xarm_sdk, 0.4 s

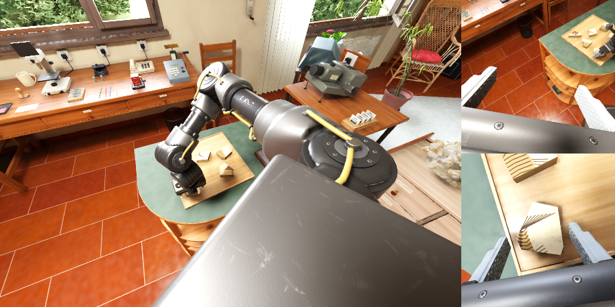R 455 -254 43, 29 -14 -95, -45 -89 0, 82. L 555 238 483, 45 -67 -60, -89 -34 -30, 110. Base. Head -52 49. Camera 99 -62 692, 40 -52 -75, -79 -62 0
right.set_servo_cartesian([455.3, -254.3, 42.9, 179.9, -18.7, -26.5])
right.set_gripper_position(635)
left.set_servo_cartesian([554.7, 237.6, 483.2, -153.4, -48.3, -89.9])
left.set_gripper_position(850)
base.move(0.0, 0.0, 0.0)
head.move(-51.9, 49.0)

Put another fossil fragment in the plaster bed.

right.set_servo_cartesian([457.5, -255.4, 34.4, 180.0, -18.8, -26.5])
left.set_servo_cartesian([554.4, 237.7, 483.3, -153.3, -48.3, -89.9])
head.move(-51.8, 48.9)
